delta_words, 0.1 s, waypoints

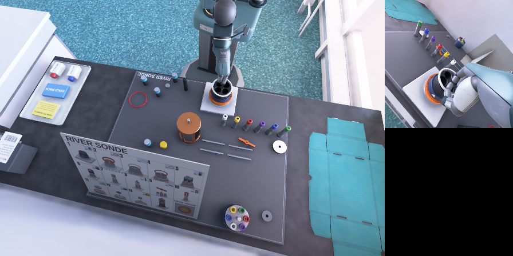R 104 620 453, 0 100 5, -5 5 -100, 0, tips 18 37 106, 19 52 108, 6 45 64. Base. Camera 732, -2 93 36, 100 2 0

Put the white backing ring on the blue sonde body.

R down 8 away 3 tipnear 1t501503499i501496498m500500500 B501500500
